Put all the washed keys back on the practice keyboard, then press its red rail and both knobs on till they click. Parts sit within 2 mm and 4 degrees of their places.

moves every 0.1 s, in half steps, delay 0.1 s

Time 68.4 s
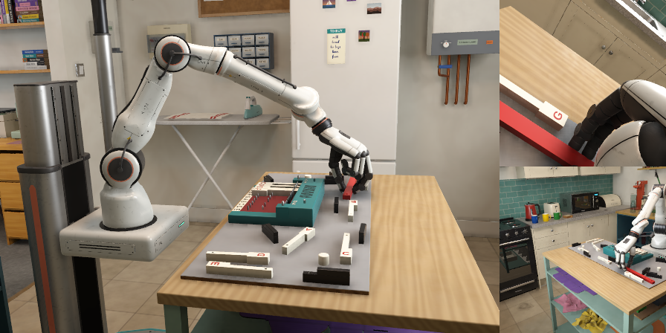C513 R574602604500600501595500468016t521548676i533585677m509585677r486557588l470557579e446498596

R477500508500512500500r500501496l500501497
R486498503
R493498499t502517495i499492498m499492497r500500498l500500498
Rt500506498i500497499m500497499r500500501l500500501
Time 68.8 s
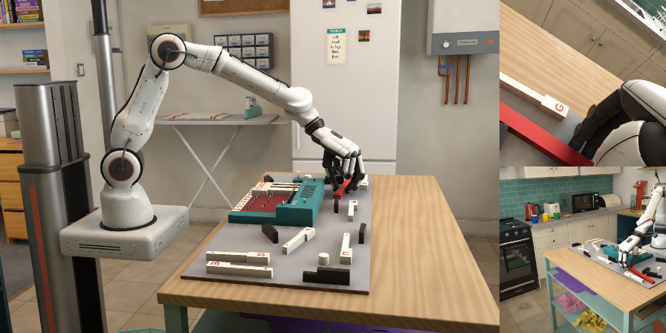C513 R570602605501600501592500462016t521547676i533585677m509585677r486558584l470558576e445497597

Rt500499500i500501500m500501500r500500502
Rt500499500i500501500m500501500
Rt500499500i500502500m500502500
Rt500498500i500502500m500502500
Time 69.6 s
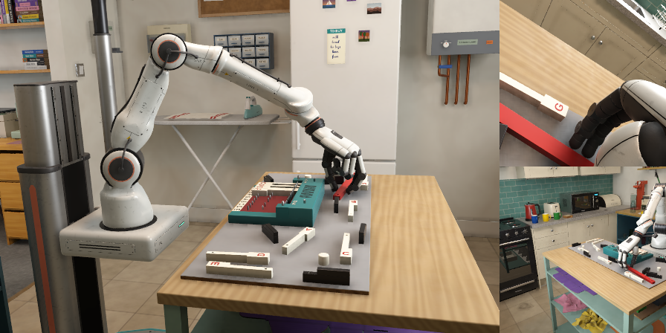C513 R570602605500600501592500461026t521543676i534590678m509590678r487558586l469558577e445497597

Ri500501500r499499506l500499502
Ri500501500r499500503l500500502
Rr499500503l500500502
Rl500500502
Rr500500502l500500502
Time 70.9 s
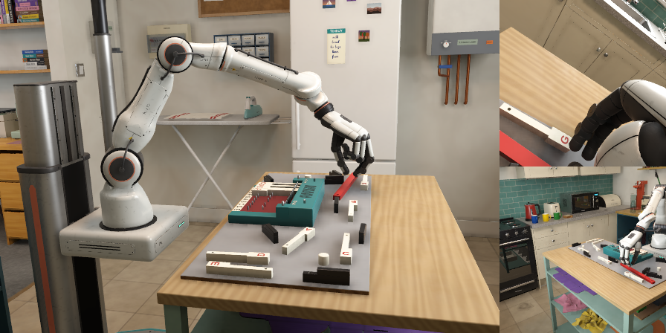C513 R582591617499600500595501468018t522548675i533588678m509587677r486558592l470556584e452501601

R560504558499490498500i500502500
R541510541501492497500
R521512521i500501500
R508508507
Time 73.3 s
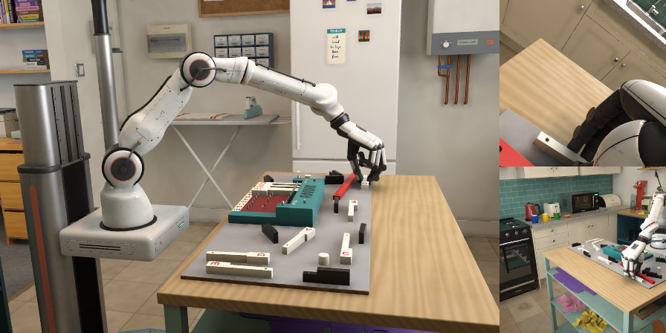C513 R593600627500600500596500474008t521553677i534581678m509582678r486557588l470556579e463510605

R483432491500508500500r500501496l500501497
R468418479500518500500r500501496l500501497
R444428465500532500500
R423450452500544500500r499501496l500501497
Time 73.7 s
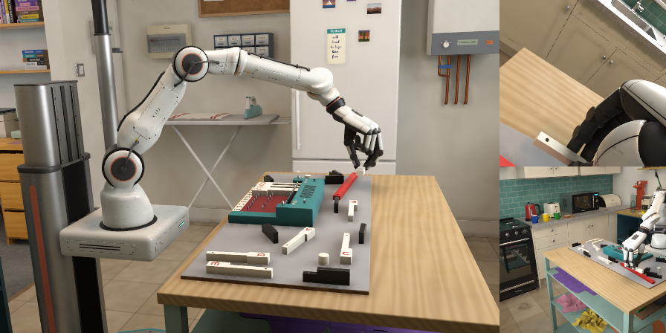C513 R586585623501600501592500460008t521553677i534581678m509582678r486558583l470558575e455504604

R408474442498552501500
R400488437497556504500
R399496435497558504500t502510497m499494497r500502498l500501499
R397498434497558504500
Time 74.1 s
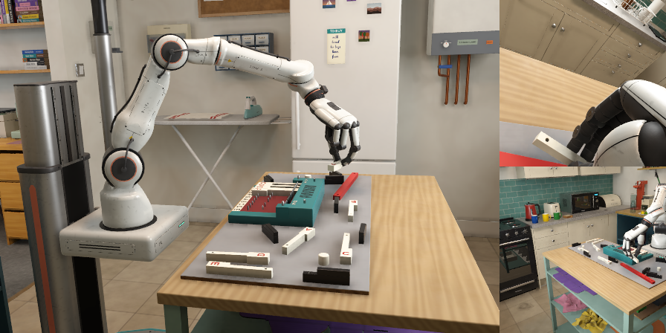C513 R565582609502600501567500426008t521553677i534581678m509582678r486559580l469559573e441496601

R398500436498556505500
R397500434498560505500
R396498432498560505500
R396498432498560505500
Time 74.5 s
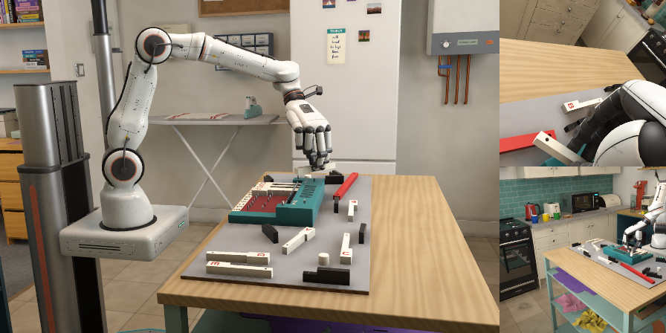C513 R543582595502600501530501405008t521552677i534581678m509582678r486560580l469560572e431492598

R398500436498558505500
R404504439497554506500
R414510445498548505500
R427518451498542505500
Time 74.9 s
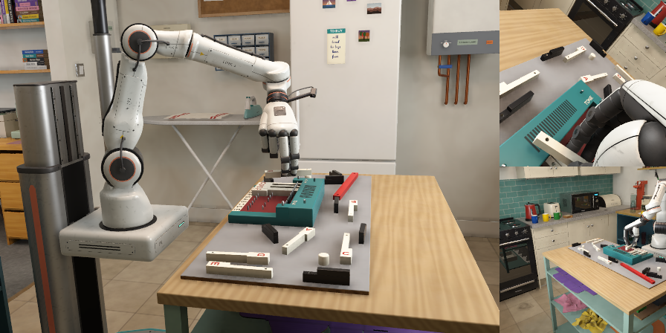C513 R523583582502600501490501401008t521552677i534581678m509582678r486560580l469560572e424490595

R453526469498528505500
R475530484497516504500
R489520492
hold
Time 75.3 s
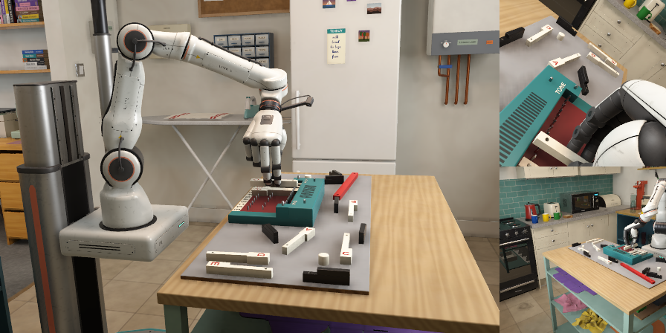C513 R516588578501600500476500403008t521552677i534581678m509582678r486560580l469560572e424490594

hold
hold
R500502500500500504500
R501508502498500505500
R501512502
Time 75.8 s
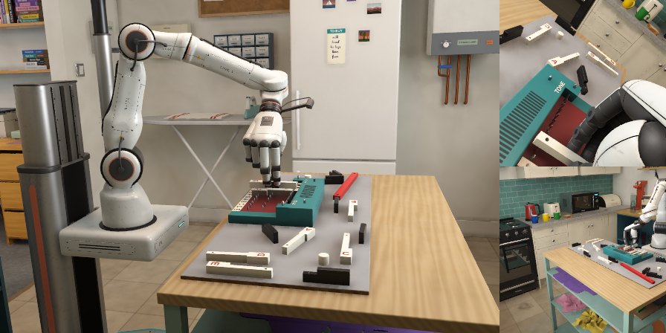C513 R516589578498600500476499403008t521552677i534581678m509582678r486560580l469560572e426490595

R498514501501500502500
R499514498
R501514497t501508498i499496499m500497499r500501500
R499508498t500503499i500499499m500499499
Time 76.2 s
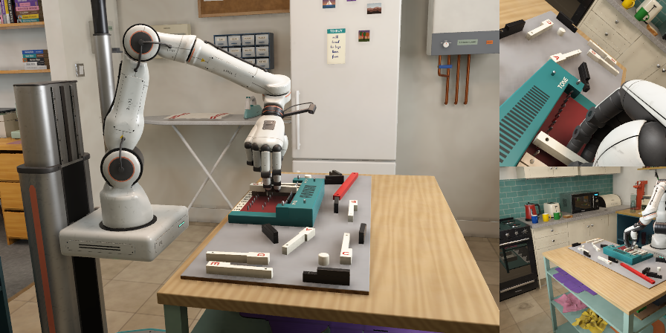C513 R516592578497600500476499403008t521552677i534581678m509582678r486560580l469560572e428491595

Rt500499500i500501500m500501500r500499500
Rt500498500i500501500m500501500r500499500
Rt500498500i500502500m500501500
Rt500497500i500502500m500502500
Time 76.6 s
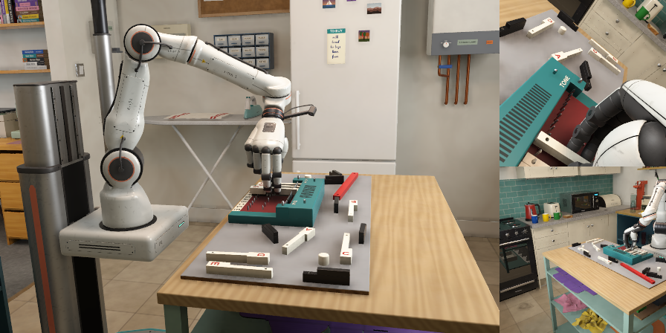C513 R516593578497600500476499403010t521552677i534583678m509584678r486560580l469560572e428491595

Rt500495500i500503499m500503499
Ri500502500
Rt500494501m500501500
Rt500494501m500499500
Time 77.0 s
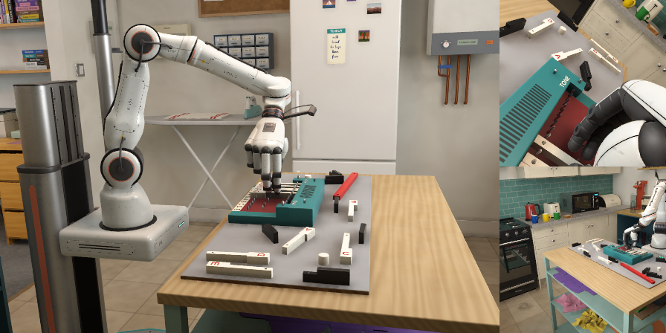C513 R516593578497600500476499403015t521550676i534586678m509586677r486560580l469560572e428491595

Rt500494501
Rt500493502m500499500
hold
Rt500493502
Rt501492502
R498498501t501489502i500502500m500503500r500500502l500499502
R501480497500498500500t501487501i500503500m500504500r500497504l500500504
R502462487500492500500t500486501r500498508l500498505
R503454452500476500500t499498500r500499506l501497508
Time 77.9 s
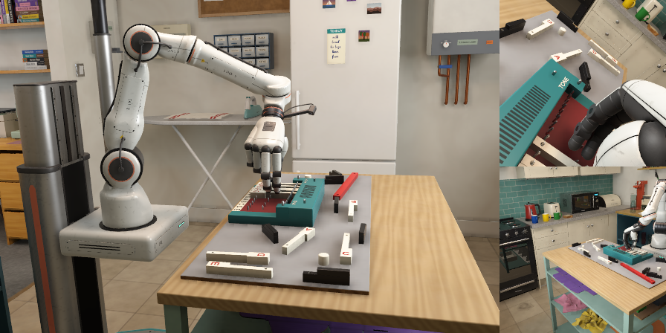C513 R517590578497600500478499403028t522539678i534588678m509588678r486558583l468559575e426490594

R508458415501460497500t499505499r500500504
R512472390501448497500t500507499r500500503l501500504
R512488379499440498500r500500503l501500503
R512496374499438498500t500502500r500500503
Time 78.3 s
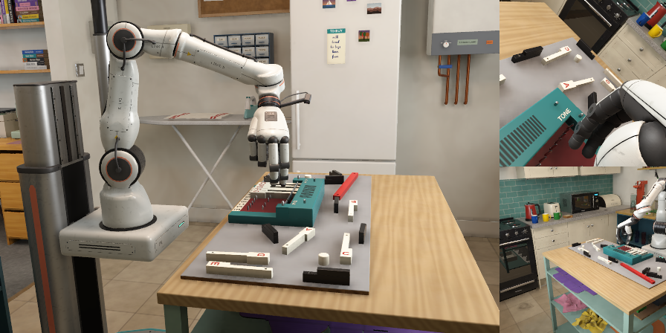C513 R519583559497600500510501401026t521542677i534589678m509589678r486557589l469556582e413488591

R512498374500440496500r500500503
R511498388499446494500r500500503l500499501
R509496401497452495500
R508498408497456495500
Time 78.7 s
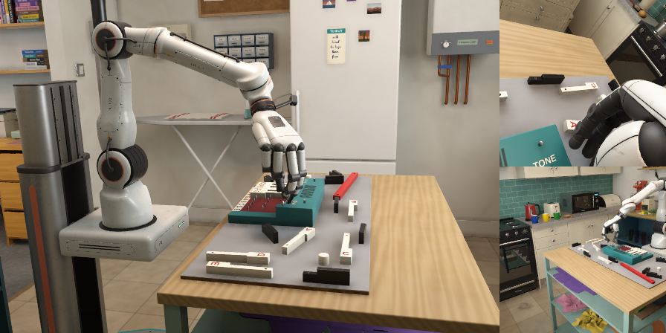C513 R523583534497600501552502415025t521543677i534589678m509589678r486557593l470556585e410488590

R506502421497464495500
R505504431497468495500
R507506434498470497500
R506520433498470497500
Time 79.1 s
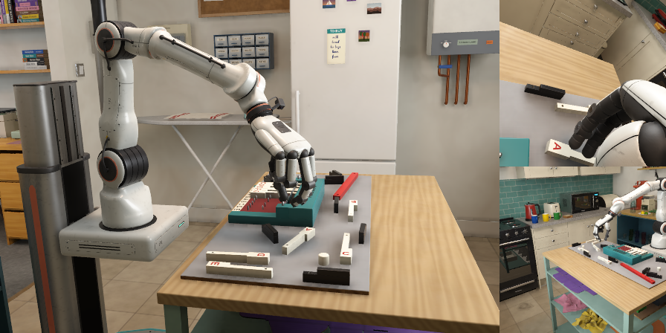C513 R525584517499600500574501433025t521543677i534589678m509589678r486557594l469555585e415489585

R507538434500470496500
R503546452500478496500
R501542477
R499530494499498498500
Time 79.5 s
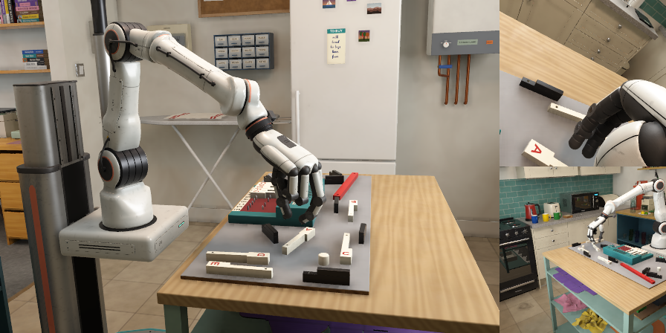C513 R526591505499600500586501448024t521543677i534589678m509589678r486557594l469555585e422490578

hold
hold
hold
hold
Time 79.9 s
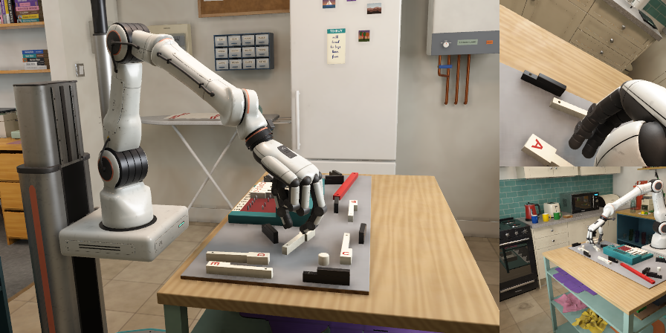C513 R526594505500600500586500449024t521543677i534589678m509589678r486557594l469555585e422490578

hold
hold
R499500503
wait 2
R498512501
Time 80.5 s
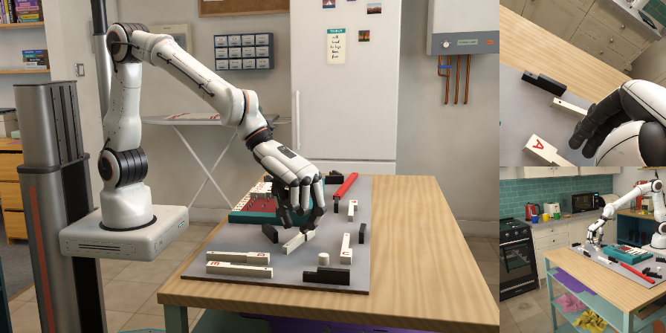C513 R526594505500600500586500448024t521543677i534589678m509589678r486557594l469555585e422490578

R499526503
R499532503
R498528501t500503500i499496500m500498500
R498516501t500505500i499494500m500496500
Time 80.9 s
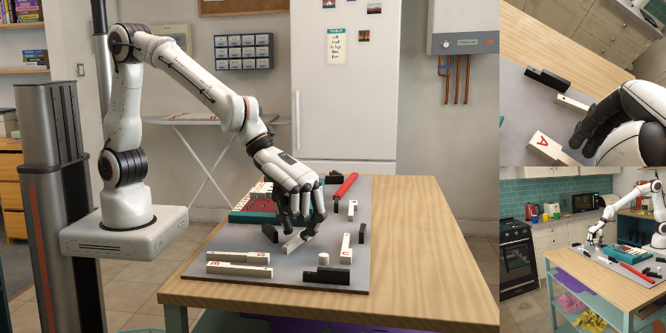C513 R526600506500600500586500449024t521543677i534589678m509589678r486557594l469555585e424491576

R500504500t500505500i500494500m500496500
Rt500505500i500494500m500496500
Rt500505500i500494500m500496500
R498498501t500505500i500494500m500496501
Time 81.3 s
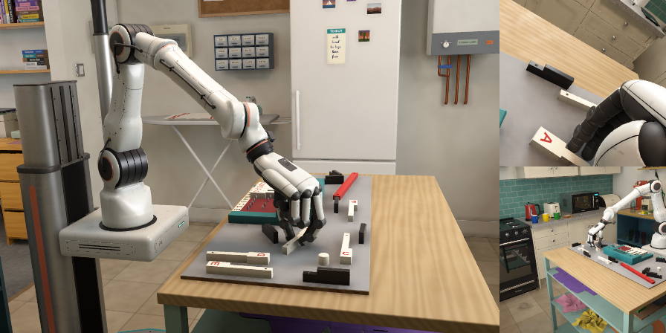C513 R527602506500600500586500449012t522549677i534582679m509585678r486557594l469555585e425491576

Rt500500499i500499499m500495500
Rm500495500
Rt500506499i499495499m500499499
Rt501511498i499494499m500500499r499500497l501501497
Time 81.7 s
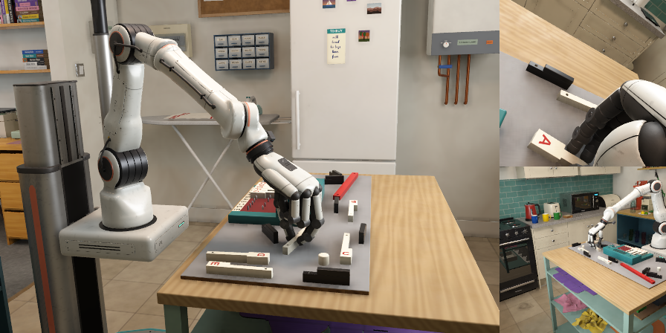C513 R527601506500600500586500449010t521548677i534580678m509580678r486557594l469555585e425491576

R498496501t501515496i499492498m500498498r500500496l501501496
R498480501t501513496r500500496
R497458504499498498500m500495498r500500496l501501496
R495432516499488498500t502511497r500500496
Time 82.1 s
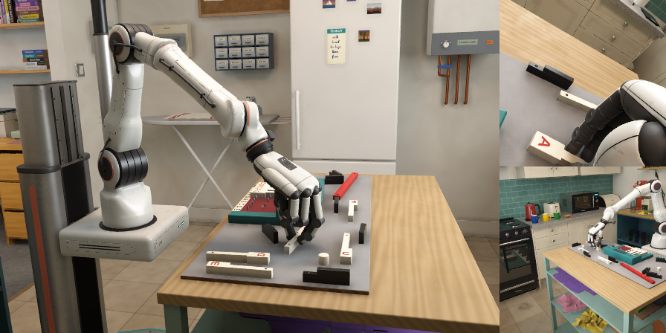C513 R527599506500600500586500449008t521551677i534579679m509582678r486557590l470556581e423491577

R493422533500474500500r500500496l501501497
R490432552501458502500r500501496l500501497
R487456562501448502500
R486474570503442501500r499501496l500501497
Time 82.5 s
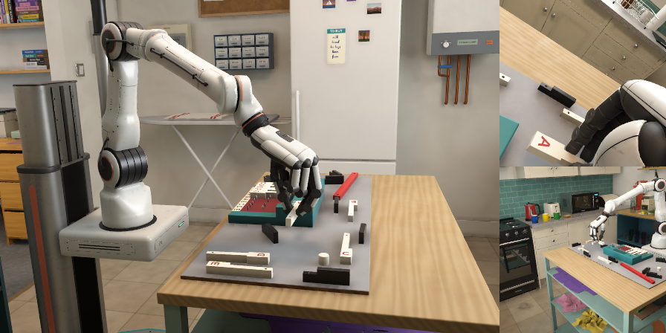C513 R525584514500600499596500471008t521551677i534579679m509582678r486558585l470558577e416489583

R486488577503438501500
R485496579504436500500r499501497l500501497
R485500579504436500500
R485500579505434502500t503511497r500502498l500501498
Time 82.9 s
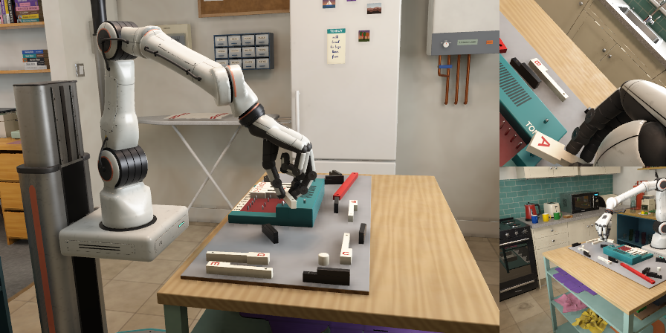C513 R522582531501600498599500517008t521551677i534579679m509582678r486558581l469559574e414489584

R485500579504434503500
R486500581504434503500
R486500581504436503500
R485502579504436503500
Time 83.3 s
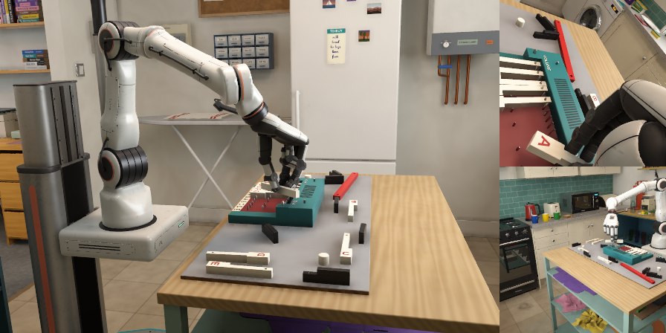C513 R519582548501600498579501562008t521551677i535579679m509582678r486560580l469560572e417489583

R486504581504434503500
R487510579504436503500
R486518574505442504500
R488524557505456504500
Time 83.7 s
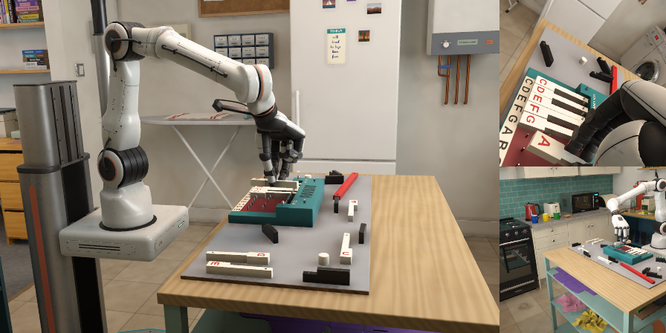C513 R516583566502600498540501591008t521551677i535579679m509582678r486560580l469560572e422490583

R494530531504474503500
R495522512
R497510504503498501500
hold
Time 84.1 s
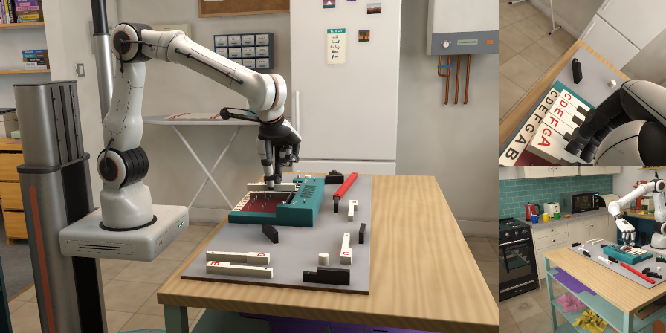C513 R515588572501600499524500597008t521551677i535579679m509582678r486560580l469560572e425490582

hold
R500498500506510503500
R502500499508518507500
R502510499505512504500t503511497i498492497r500501499
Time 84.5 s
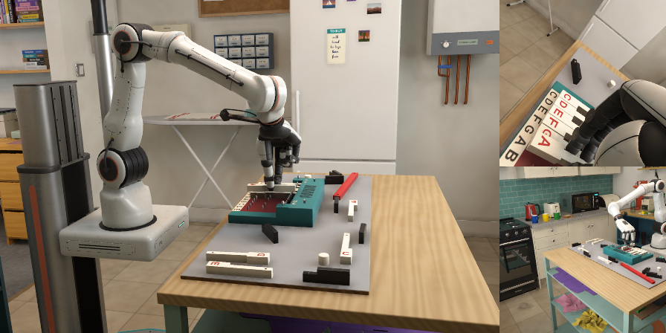C513 R515588572499600503529498596008t521551677i535579679m509582678r486560580l469560572e426491581

R500516500503504501500
R498518501
R500516500499500498500t502508498i498494498m499497498
R500510500t501503499i499498499m500499499
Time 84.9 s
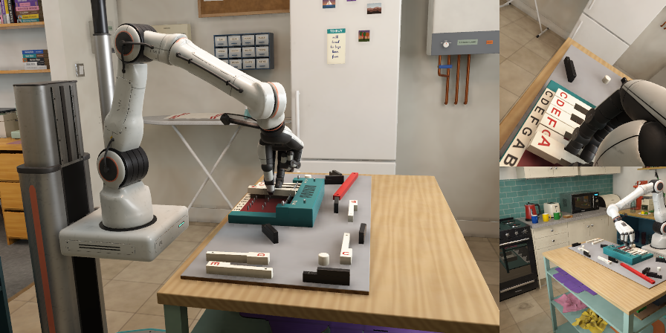C513 R515592572497600504532497595008t521551677i534579678m509582678r486561579l469560572e427491580

Rt500499500i500501500m500501500
Rt500499500i500501500m500502501
Rt500498500i500502500m500502500
Rt500498500i500502500m500503500
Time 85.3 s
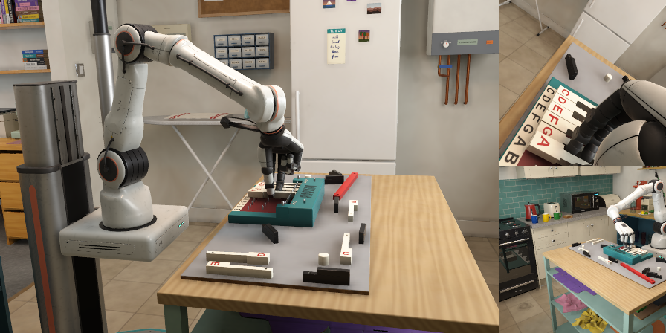C513 R515593572498600504532497595011t522549677i534581679m509583678r486561579l469560572e427491580

R497498499t500496500i500504500m500504500
Rt500498500i500506500m500502500r500498503l501498503
hold
Rr500499502l500499502
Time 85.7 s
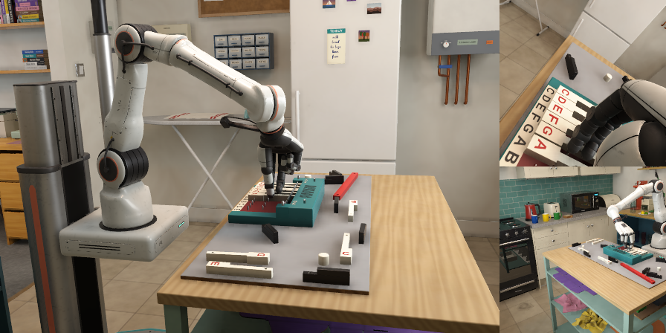C513 R515593572498600504532497595018t521546677i534584678m509586678r486559581l469558573e427491580

Rr500500502l500500501
Ri501504501l500500501
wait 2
R504484500500506500500t500497500i500508501m500503500r500499503l501498503
R515472494500514500500i500509500l501498504
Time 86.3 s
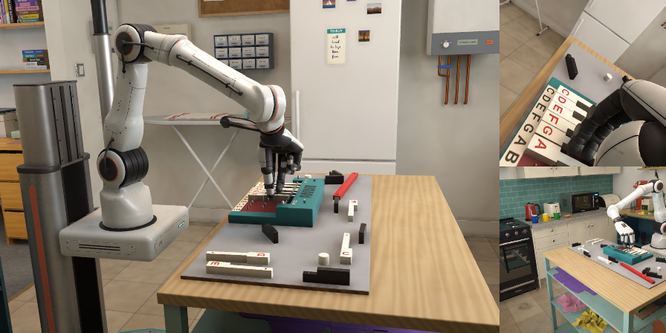C513 R515592572498600504533497594019t521546677i534586678m509586678r486559584l469558576e426491580

R535472485500530500500i499503500l501498504
R555480476499548498500i500498500r500500503l501498504
R568486471497558499500i500497500
R571492472496560497500r500500503l501500503
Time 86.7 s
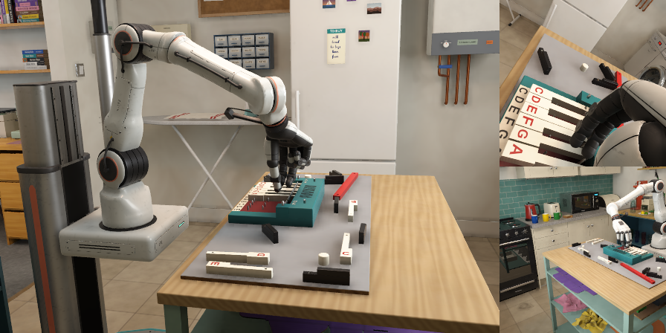C513 R525587568498600504558498582025t521543677i534591679m509589678r486558588l470555581e426491580

R575496470495562496500r499500503
R575496470495564496500i500499500l500501502
R573496471495562496500r500500503
R571498472495560496500l500500501
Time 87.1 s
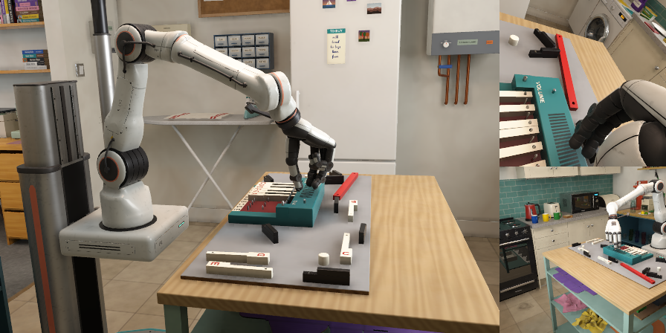C513 R542587562498600503589500546025t521543677i534589678m509589678r486558591l470555584e428491581

R566500475495556496500r500499502
R563502474495554496500
R558506477495548496500
R555514479494546497500
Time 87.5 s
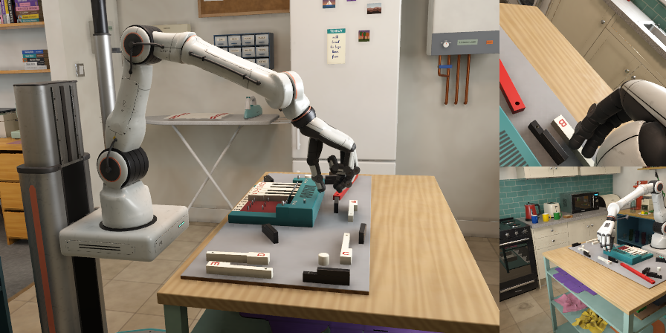C513 R557587555499600502600501505024t521543677i534589678m509589678r486557593l470555584e434493581

R549520482495542498500
R534526490496528497500
R516528496495512496500
R503518498496504497500
